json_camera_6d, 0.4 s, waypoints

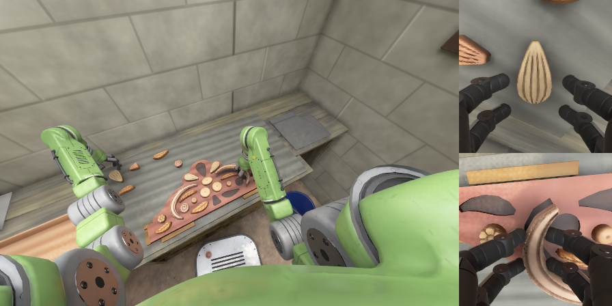R 81 93 723, 0 56 83, -91 33 -23, 17, tips 18 -16 146, 18 17 146, -18 18 146, -18 -19 146. L -578 89 737, 0 56 83, -57 68 -46, 54, tips 19 35 146, 18 -35 146, -18 -35 147, -18 35 147. Base. Camera 731, 0 -56 -83
{"right": {"position": [0.081, 0.093, 0.723], "rotation": [0.405, 0.756, -0.515, -0.914, 0.334, -0.229], "gripper": 0.017, "thumb": [0.018, -0.016, 0.146], "index": [0.018, 0.017, 0.146], "middle": [-0.018, 0.018, 0.146], "ring": [-0.018, -0.019, 0.146]}, "left": {"position": [-0.578, 0.089, 0.737], "rotation": [0.824, 0.471, -0.315, -0.566, 0.681, -0.464], "gripper": 0.054, "thumb": [0.019, 0.035, 0.146], "index": [0.018, -0.035, 0.146], "middle": [-0.018, -0.035, 0.147], "ring": [-0.018, 0.035, 0.147]}, "base": [0.000, 0.000, 0.000]}

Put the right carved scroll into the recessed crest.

{"right": {"position": [0.083, 0.093, 0.723], "rotation": [0.405, 0.759, -0.509, -0.914, 0.336, -0.226], "gripper": 0.003, "thumb": [0.018, -0.008, 0.142], "index": [0.018, 0.004, 0.141], "middle": [-0.018, 0.003, 0.141], "ring": [-0.018, -0.002, 0.140]}, "left": {"position": [-0.577, 0.088, 0.737], "rotation": [0.824, 0.471, -0.315, -0.567, 0.681, -0.464], "gripper": 0.054, "thumb": [0.019, 0.035, 0.146], "index": [0.018, -0.035, 0.147], "middle": [-0.018, -0.035, 0.147], "ring": [-0.018, 0.034, 0.147]}, "base": [0.000, 0.000, 0.000]}
